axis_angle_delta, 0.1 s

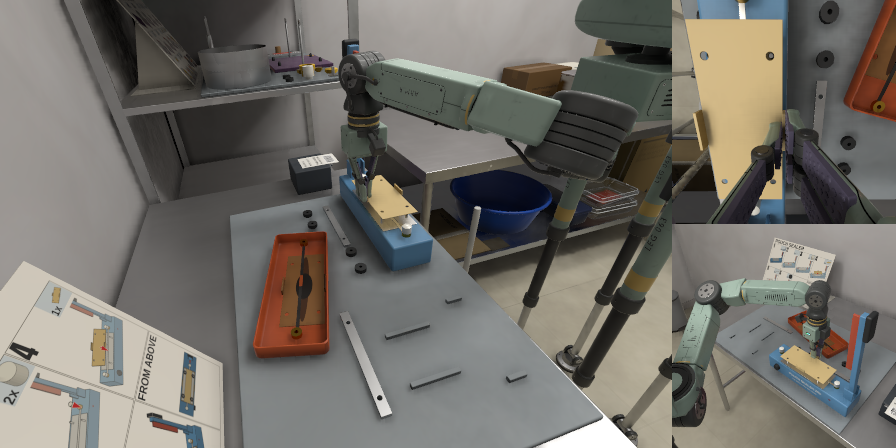R 692 3 924, 0 0 -100, 96 27 0, 2. Base. Camera 749 674 1281, 2 -84 -55, -100 2 -6

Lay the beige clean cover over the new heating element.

position: 0.1 0.0 -0.3; rotation: -0.95 -0.29 -0.12 0.2; gripper: 0.0
base: 0.0 0.0 0.0
